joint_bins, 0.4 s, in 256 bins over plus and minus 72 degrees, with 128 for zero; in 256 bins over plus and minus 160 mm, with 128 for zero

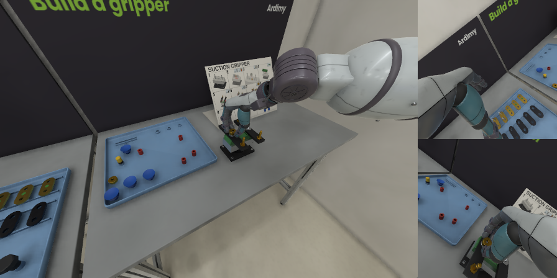R joints 142 72 -103 135 69 -61 50, 604 -212 125, 4 2 -100, 94 35 5, 18, tips 20 39 153, 34 78 154, 9 78 154. L joints 44 82 37 115 88 -104 21, 506 547 357, 0 0 -100, -100 0 0, 119, tips 21 14 152, 30 -130 154, 6 -130 154. Torso joints 364. Base. Head -15 42. Camera 238 -21 441, 72 -19 -67, -26 -97 0

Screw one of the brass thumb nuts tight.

128 108 128 131 117 80 205 6 128 128 128 128 128 128 128 128 128 128 128 128 128 128 128 128 255 128 128 128 128 128 128 128 128 128 128 128 128 128 128 128
